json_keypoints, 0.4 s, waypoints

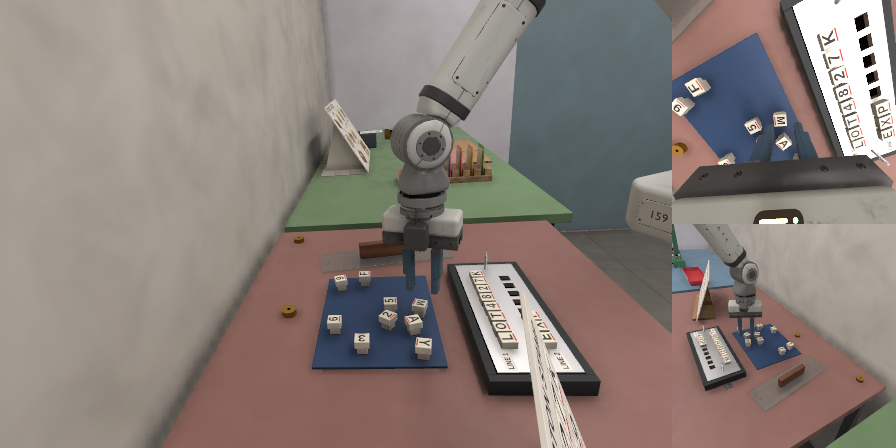R 617 -85 70, 0 1 -100, -72 69 1, 28. Base. Camera 895 394 397, -27 -89 -37, -94 32 -9
{"arm": {"points": [616.9, -86.2, 189.8, 634.0, -102.2, 69.7, 599.3, -68.7, 69.9]}, "base": [0.0, 0.0, 0.000]}

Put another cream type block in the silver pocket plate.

{"arm": {"points": [620.7, -89.9, 178.3, 638.0, -107.4, 58.4, 603.8, -73.4, 58.2]}, "base": [-0.1, 0.0, -0.001]}
